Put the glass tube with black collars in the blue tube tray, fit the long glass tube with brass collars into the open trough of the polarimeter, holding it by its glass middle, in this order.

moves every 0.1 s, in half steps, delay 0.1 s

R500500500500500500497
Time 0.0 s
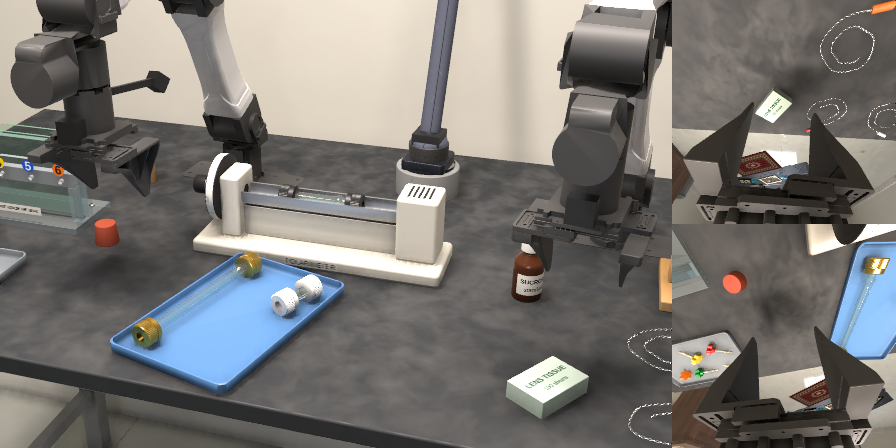C526 R429620524500600499592499462075 L567620468499600500593501463075

R508498503500494500500
R518496508502482501491
R541490516503464499500
R565482520502442501490
R585478525502426501500
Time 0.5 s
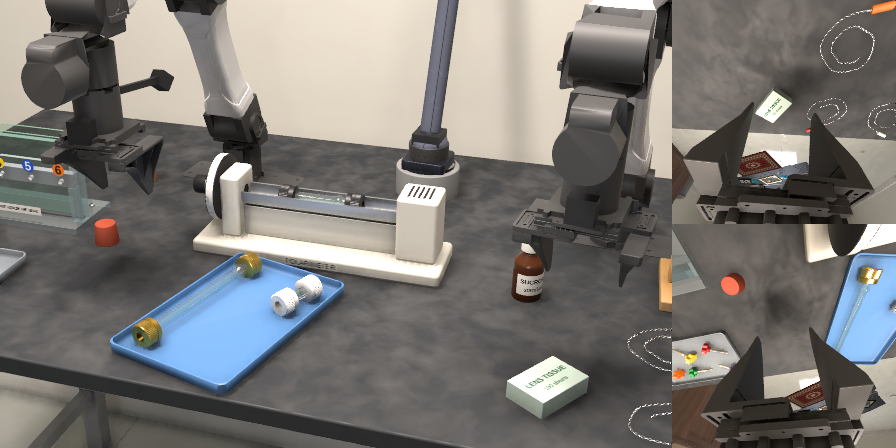C526 R433620525501600500595499469054 L567620468499600500593501463075

R596476529504418501490
R602480524501414503500
R604486517499412504490
R604496512497410503500
R602504510497410503491
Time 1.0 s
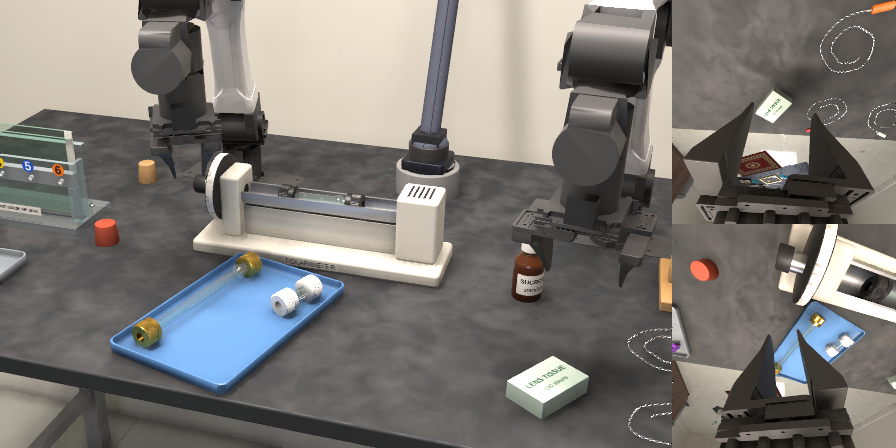C526 R453616528501600500598499518033 L567620468499600500593501463075

R602510510497412503500
R603514508497412503495
R604514510497412503500
R604512512497412503500
R601512514497414503500
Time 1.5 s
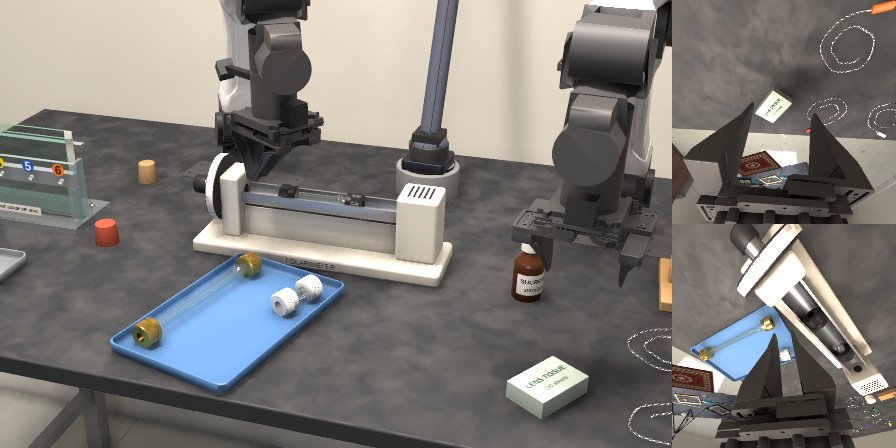C526 R475618532500600500574500567019 L567620468499600500593501463075

R599514513499416504500
R585514510499428502500
R564510503499446502500
R540504499497466501500
R521500494
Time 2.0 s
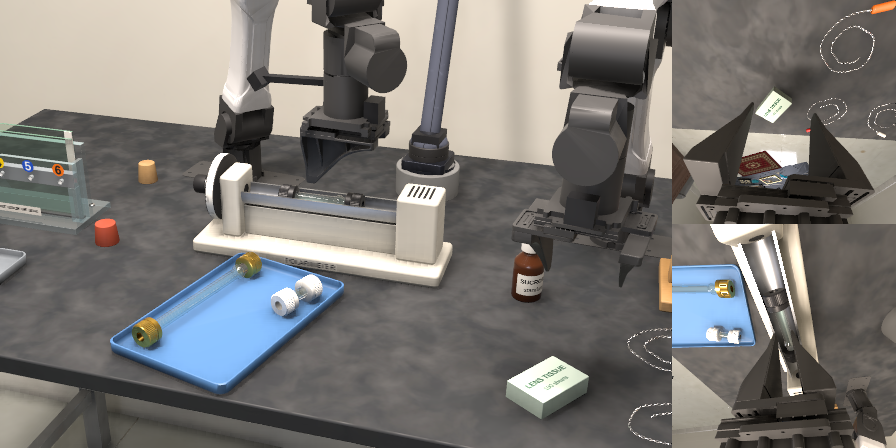C526 R492621536499600501538500593019 L567620468499600500593501463075

R508500494497490501500
hold
hold
R498506493
R497512490498498499500
R497522490499498497500
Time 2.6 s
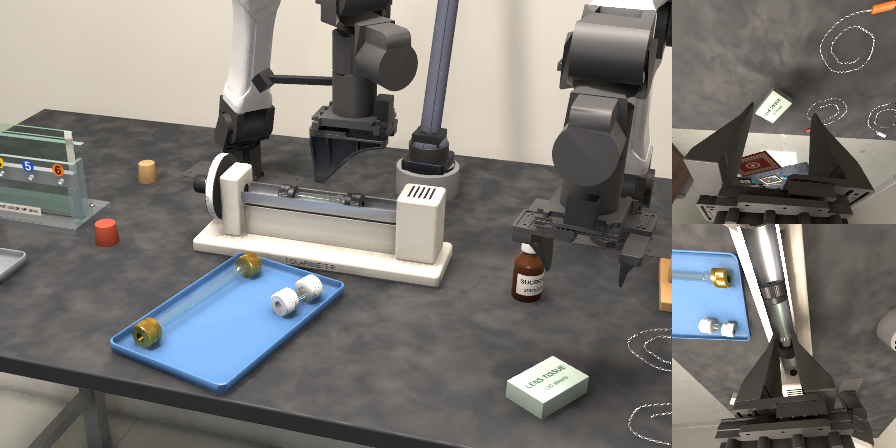C526 R494621536499600500533500594019 L567620468499600500593501463075

R498528489
R499530489
R504532489
R505530491
R504528493
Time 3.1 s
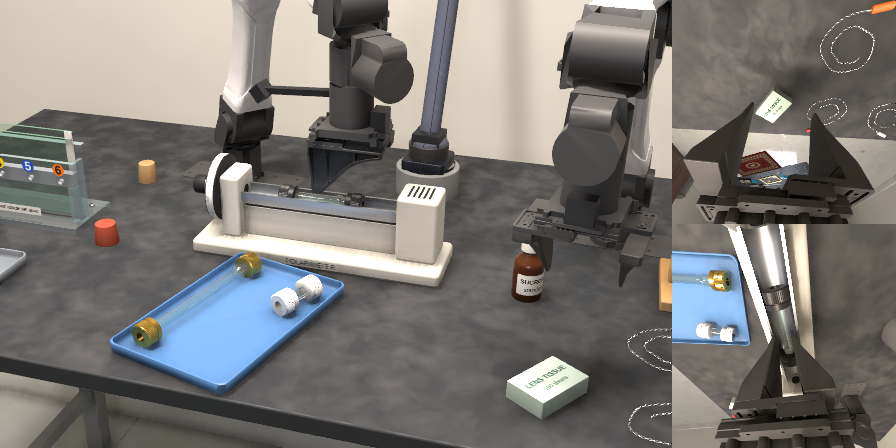C526 R493625535499600501533500594019 L567620468499600500593501463075

R504524495
R501520496499500497500
R501514496
hold
hold
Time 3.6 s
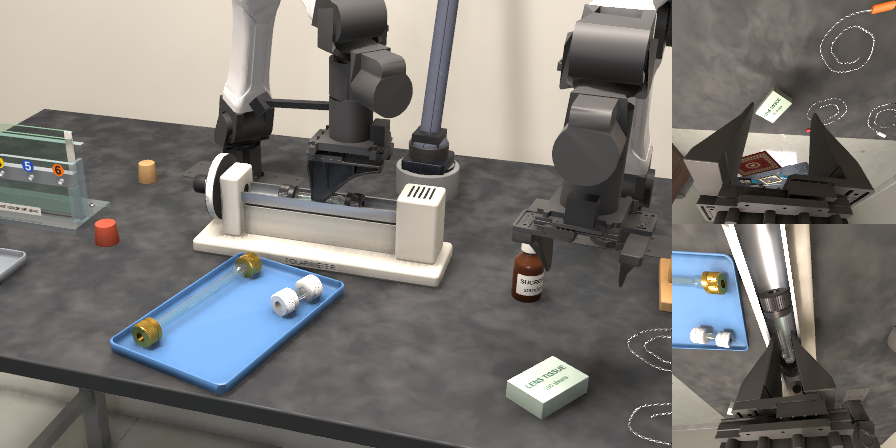C526 R493629535499600500533500594019 L567620468499600500593501463075

R503504497501498498491
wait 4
R502502494498498499496
hold
hold
R497484503502498501500
R492466510504498501500
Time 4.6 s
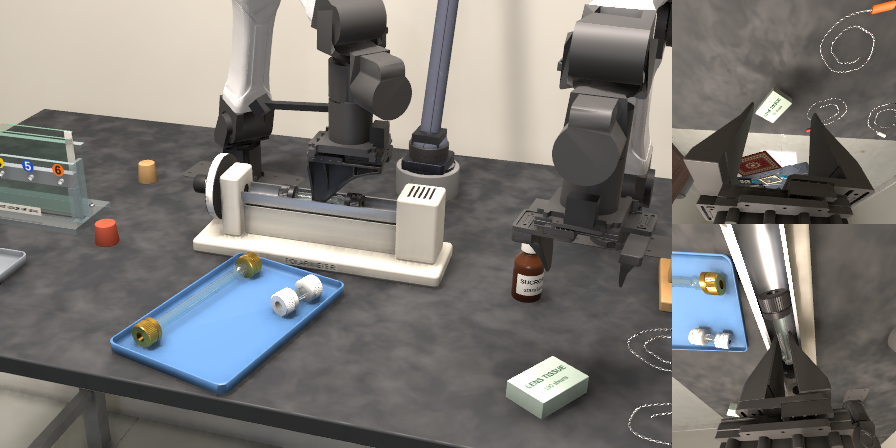C526 R493629535500600501533499594013 L567620468499600500593501463075

R489446513505502504500
R485434512507508504500
R483440500508522503500
R477456486511538499500
R469476468515558499500
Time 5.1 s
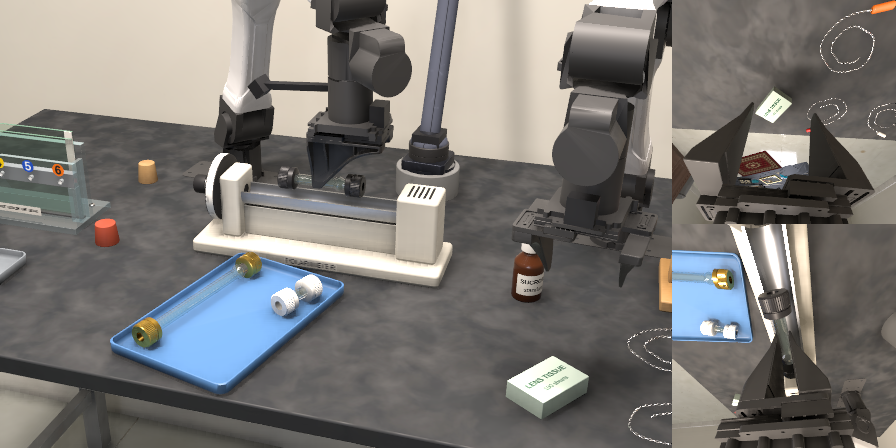C526 R493621534500600500535500594013 L567620468499600500593501463075

R464488452513572498500
R457496441506582502500
R452500435498586506500
R451504434495588509500
R454510431493590508500
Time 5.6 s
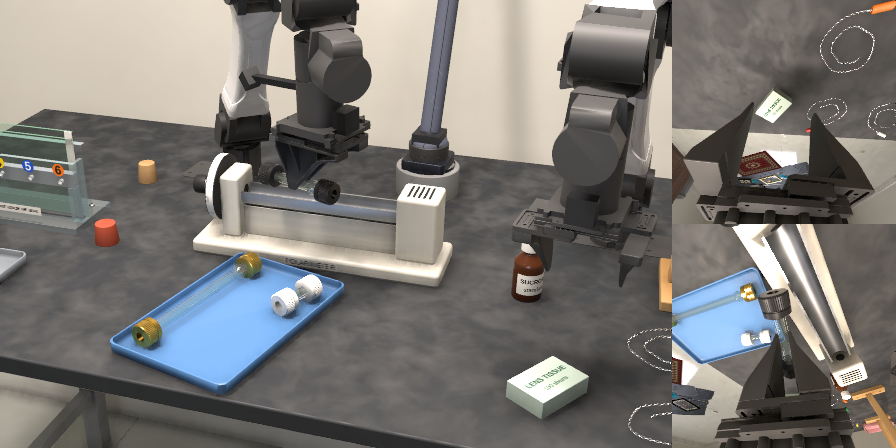C526 R486618523502600503568497573013 L567620468499600500593501463075

R463520430496588501500
R471528431502588488500
R473536430507588473500
R476542428510590457500
R472544427512590453500
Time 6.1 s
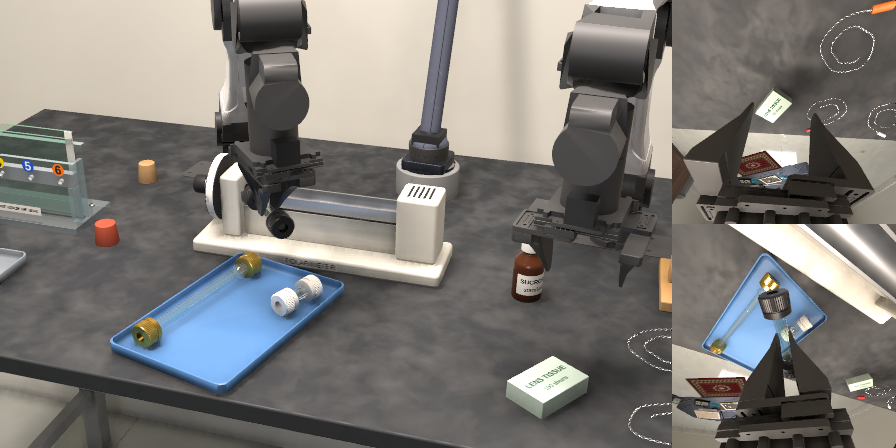C526 R477622508504600499595497530013 L567620468499600500593501463075

R472546421510590457500
R468546409504588470500
R467548404500586481500
R469546405496584486500
R472544414496578486500
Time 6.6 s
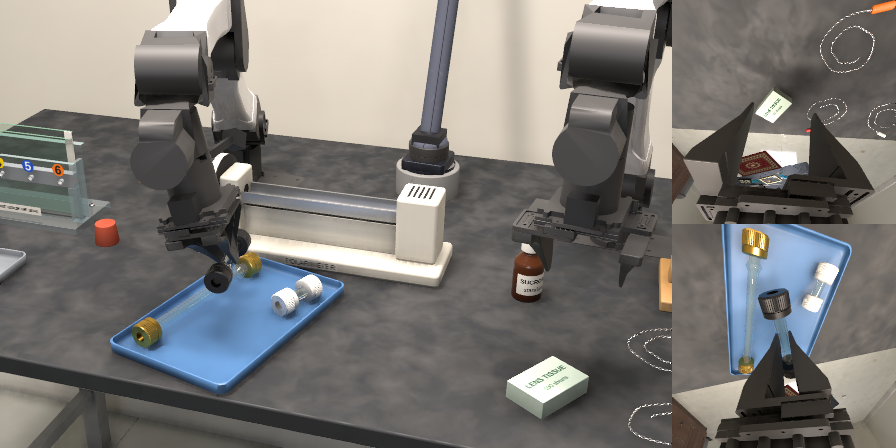C526 R468631493522597495595477479013 L567620468499600500593501463075

R478536435496562486500
R488528456498544489500
R496516473499528491500
hold
R505506491
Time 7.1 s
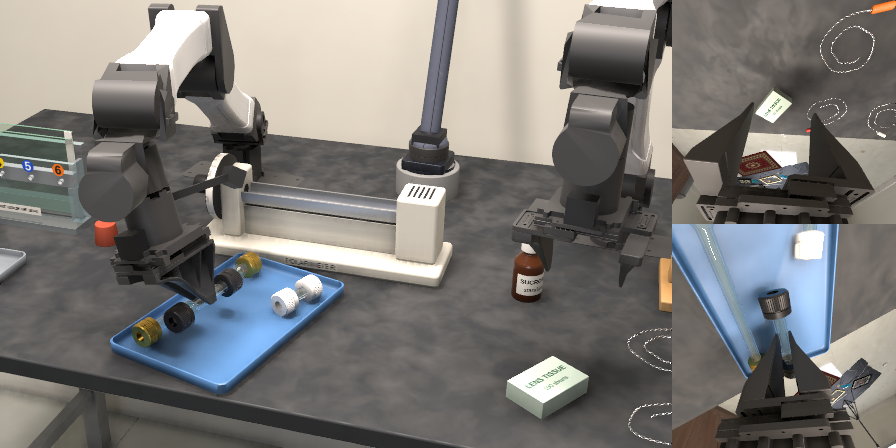C526 R462638483524596486581473448013 L567620468499600500593501463075

hold
R504504495
R499510496499500502500
R498520495501500504500
R498528495500498506500
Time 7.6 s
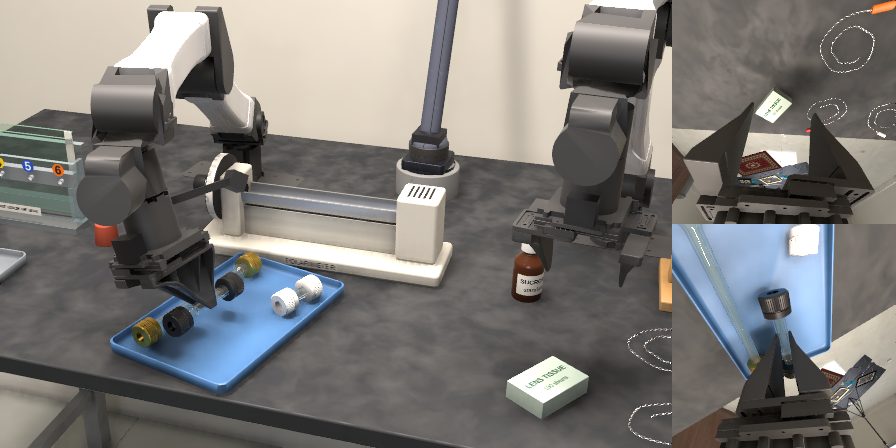C526 R462639482524596486579472445013 L567620468499600500593501463075

R498538495
R500540494500500506500
R503536492
R503528492499500504500
R503520492499500502514
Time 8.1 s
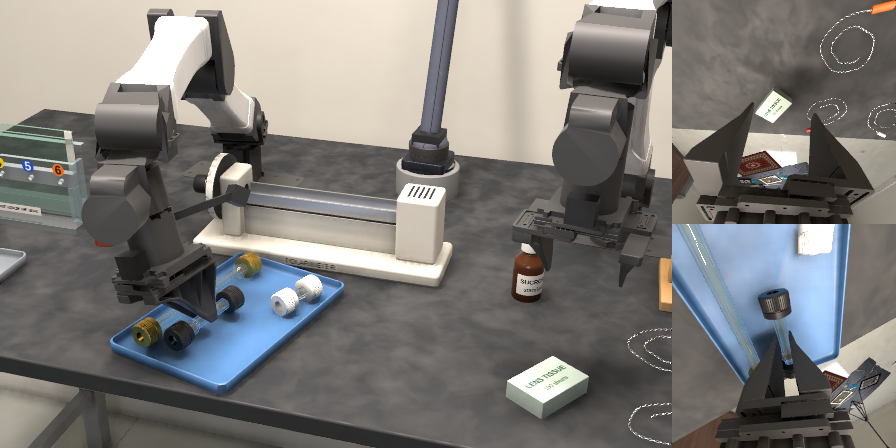C526 R463644483522597488580475446013 L567620468499600500593501463075

R500514494
hold
hold
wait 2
R498492506503502503500
R495478515505502504503
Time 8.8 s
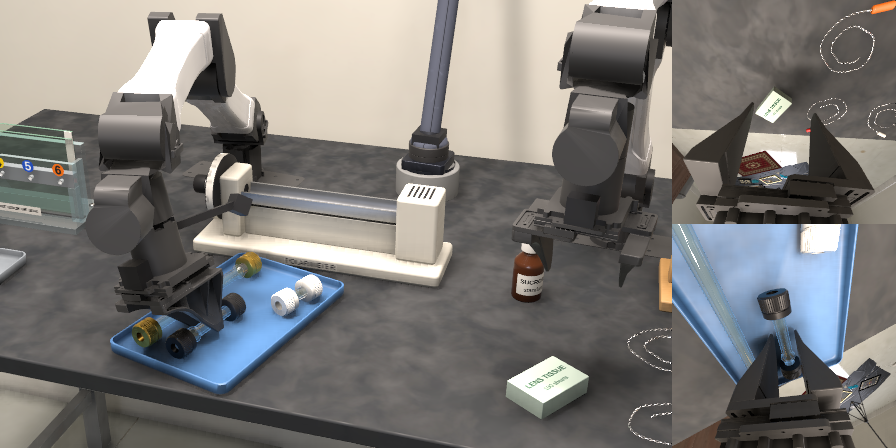C526 R463646482522597488580475446027 L567620468499600500593501463075

R488456530509502511500
R482440547512504519504
R475438566516504529500
R473452579519504536500
R475478578520504534500
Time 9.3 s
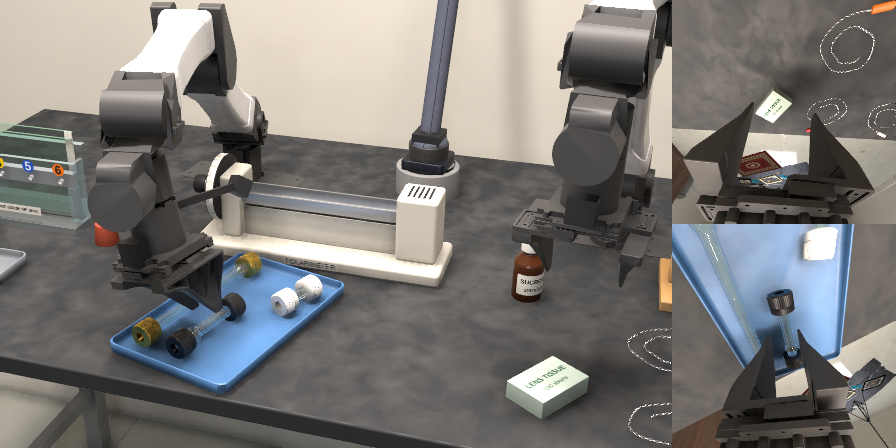C526 R462639486516598490581481445034 L567620468499600500593501463075

R476498564515504530500
R482506540509504522500
R487508519
hold
hold
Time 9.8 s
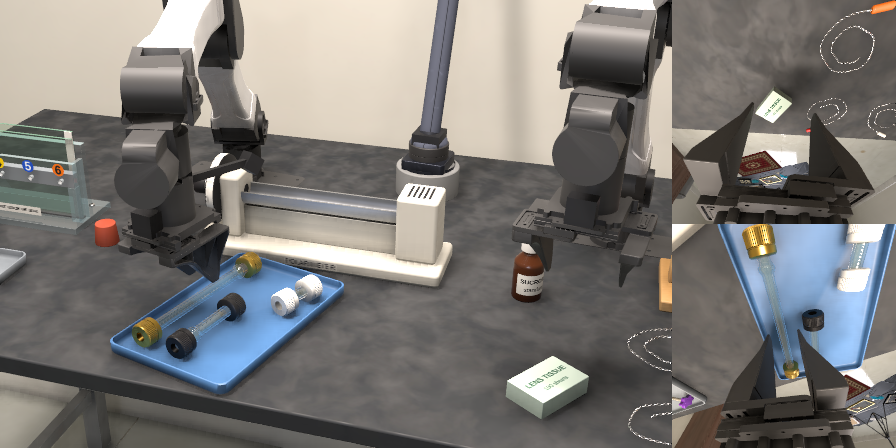C526 R459637498501600500583499444034 L567620468499600500593501463075

hold
R498498495497502501500
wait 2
R496504494497502501500
R492512493
R492526493
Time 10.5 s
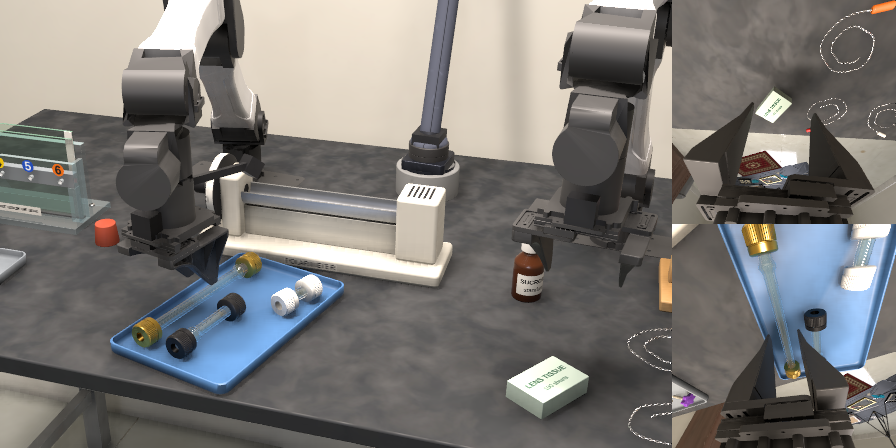C526 R458638497500600500582500443034 L567620468499600500593501463075

R494536494
R496540494499502502500
R496538494
R498532495
R497526497
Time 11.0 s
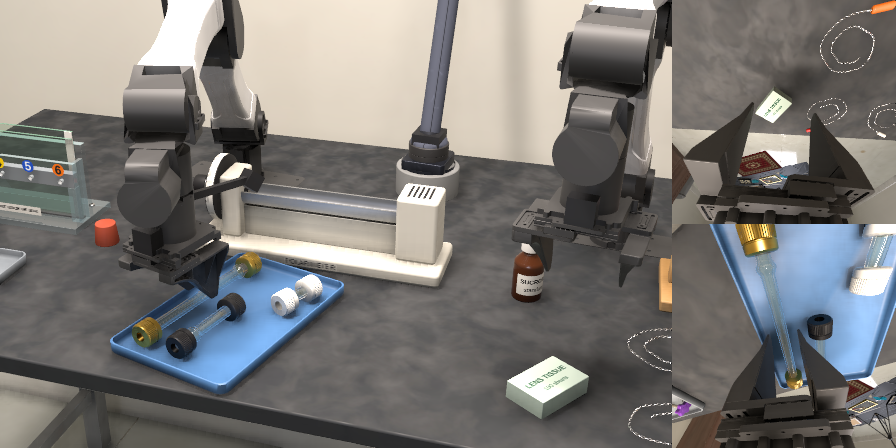C526 R458644498500600501582501443034 L567620468499600500593501463075

R498518495499500502500
hold
hold
R497504497499502502475
R497502497
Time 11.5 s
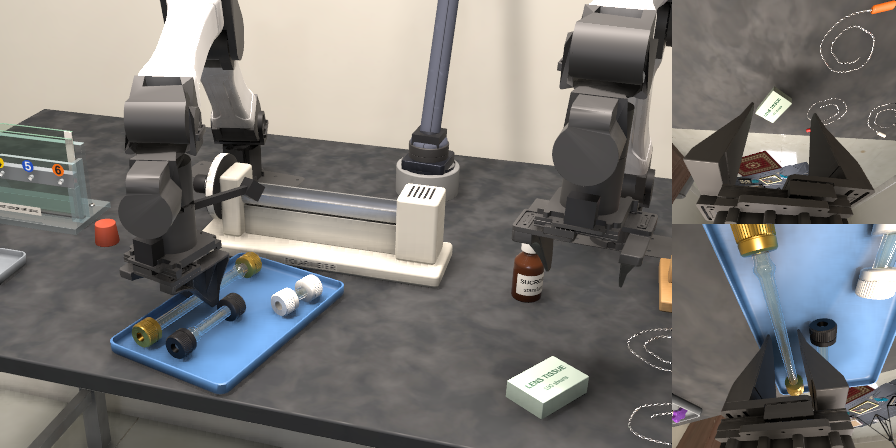C526 R458646498500600501582501443034 L567620468499600500593501463075

hold
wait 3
R498482506502500501500
R502458513506498500500
R507426522506486500500
R517400531505472498500
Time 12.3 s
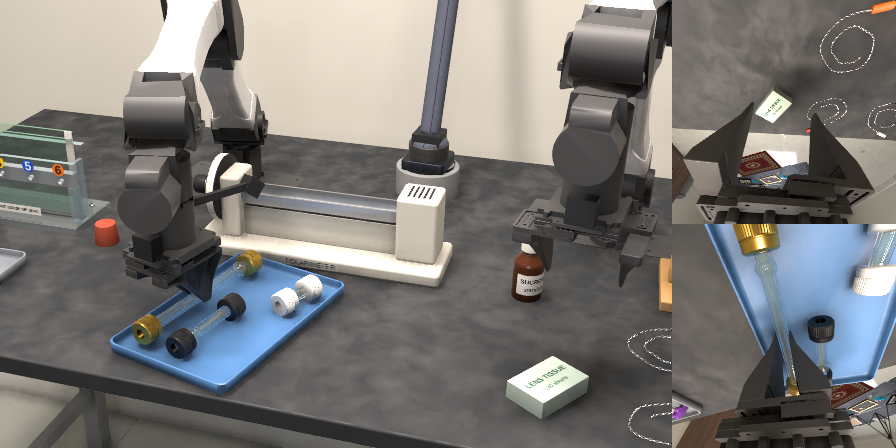C526 R458643497500600500582500443013 L567620468499600500593501463075

R533382545501452492500
R550372557495432484500
R556374566487420476500
R554384569484414478500
R544408568487410506500
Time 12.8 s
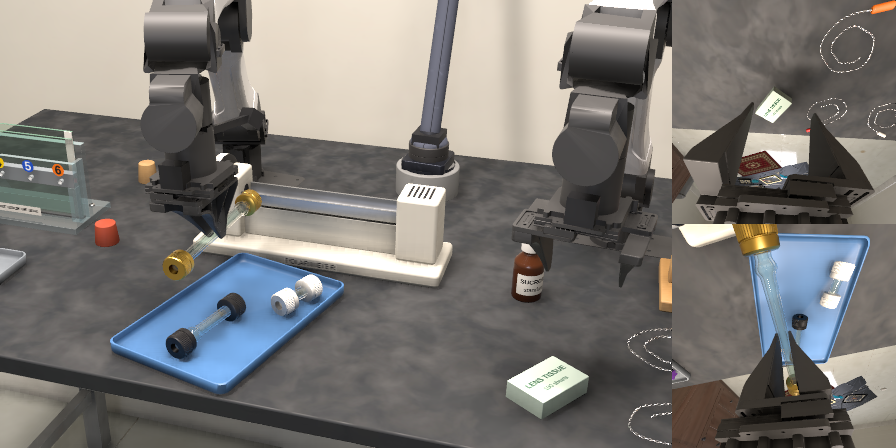C526 R465622503505600494595493469013 L567620468499600500593501463075

R539434564492408535500
R542460563496406547500
R542480563499406546500
R544492562504406525500
R550496557509406503500
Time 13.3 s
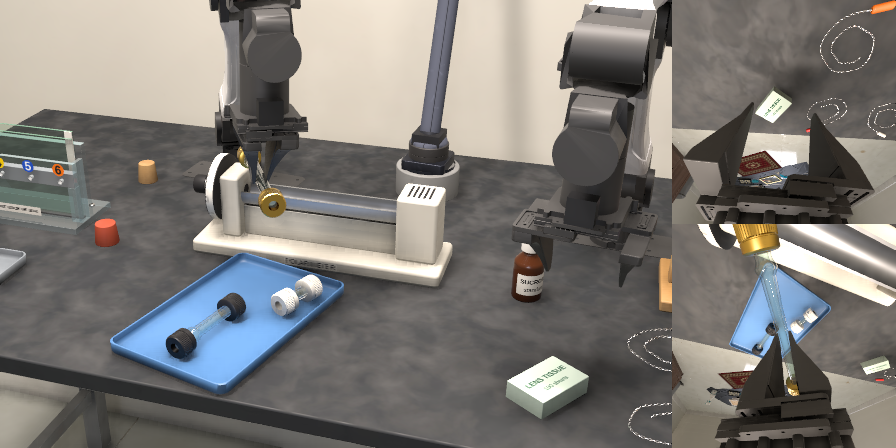C526 R475612514497599490598504518013 L567620468499600500593501463075

R553500550510408489500
R558502545508408484500
R563504545503406484500
R561506544500408487500
R559508544497410490500
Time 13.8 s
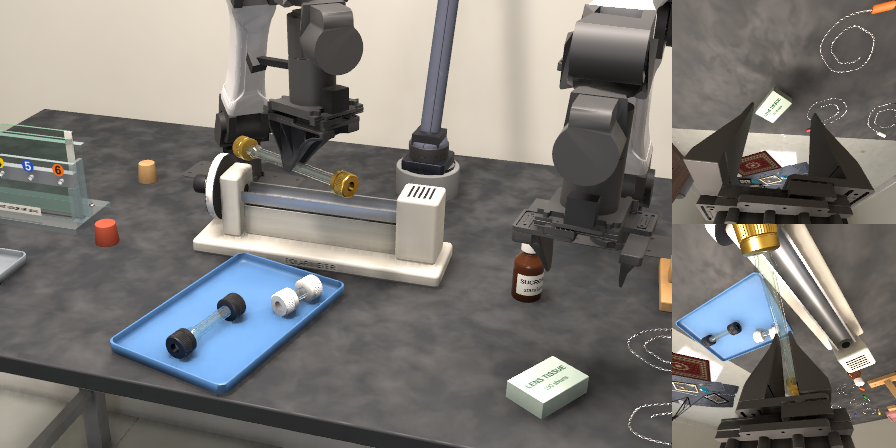C526 R486613526502600496572501570013 L567620468499600500593501463075

R555508542496418492500
R545508536498434495500
R531504526498452495500
R519502513
hold
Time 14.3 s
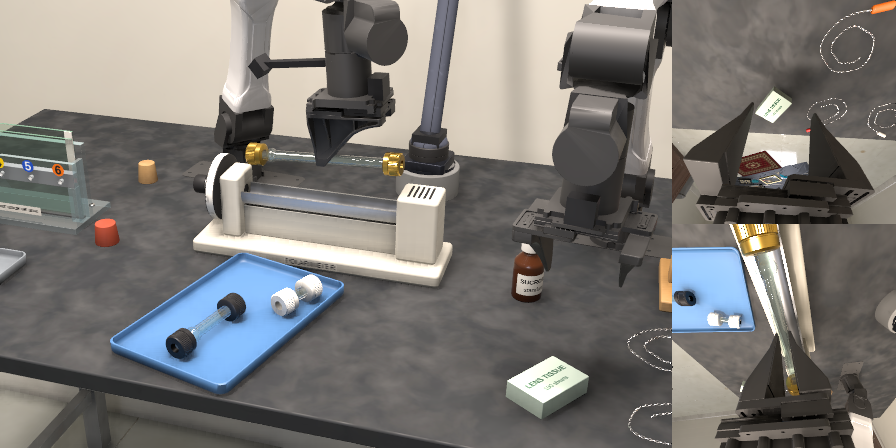C526 R495614534507600498537499593013 L567620468499600500593501463075

hold
hold
R503504497
R502508494497498497500
R500516494
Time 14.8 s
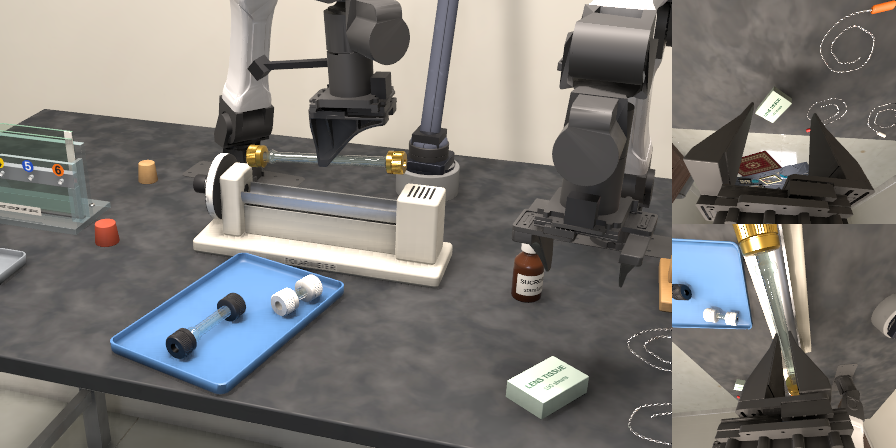C526 R495615535507600498533500594013 L567620468499600500593501463075

R498520493
R496522494
R492520497
R492520497
R492520497
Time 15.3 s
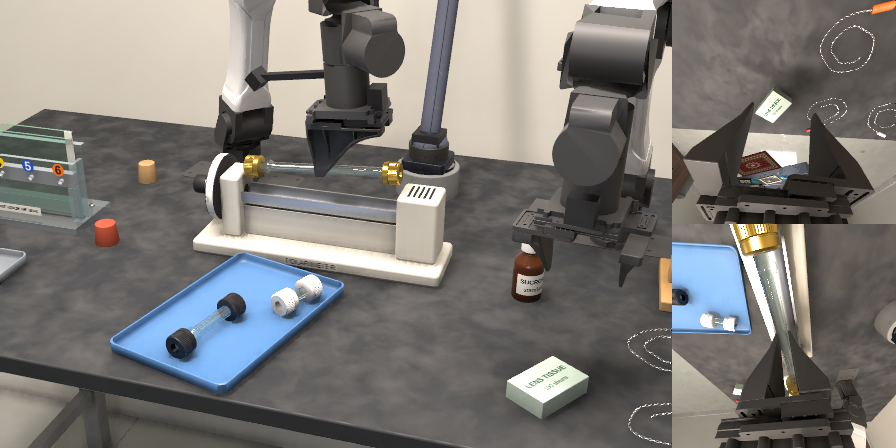C526 R494619535507600498534500594013 L567620468499600500593501463075

R498524495496500499500
R500530494497500503500
R502536494499500508500
R502540494501502511500
R499540496502502513500
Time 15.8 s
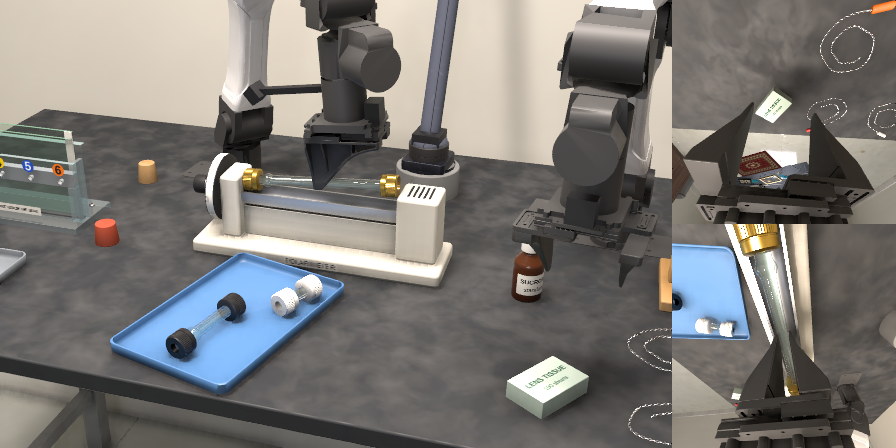C526 R494624535507600498533500594013 L567620468499600500593501463075

R499536496501502511500
R499528496499502508500
R499520497500502506500
hold
R501506496499502504500
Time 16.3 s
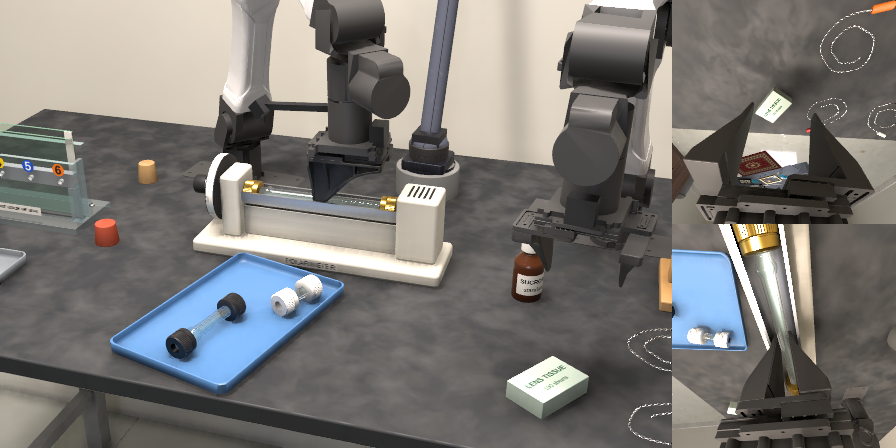C526 R494629535501600500533499594013 L567620468499600500593501463075

hold
hold
R499504497499502502510
R499502497500502500505
R497490501502502501500
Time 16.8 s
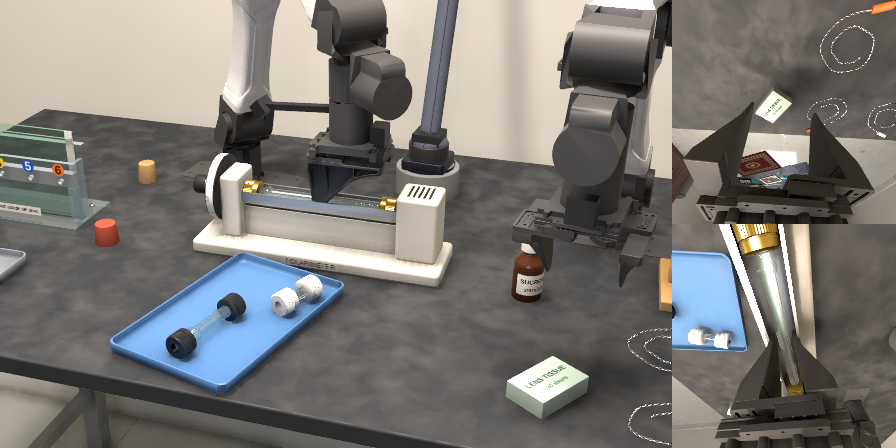C526 R493630535500600500533500594020 L567620468499600500593501463075

R496476507501500503500
R494456511503500503500
R488438515505500504520
R489422509
R489412501504498506529
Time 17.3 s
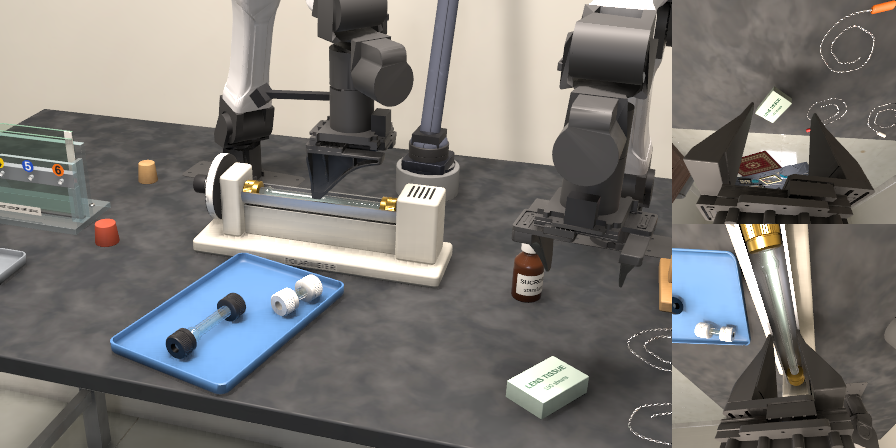C526 R494624535500600499533500594038 L567620468499600500593501463075

R496410488493500508500
R503414480483500513515
R506424470476500515500
R508438465471502516500
R507456467476502513500
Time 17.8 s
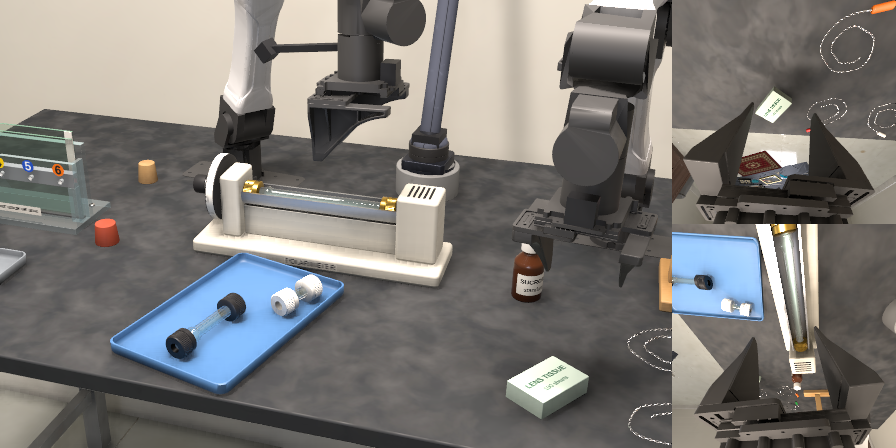C526 R496607530499599489532510594075 L567620468499600500593501463075

R505472474482502511500
R500484483
R497492490
hold
hold
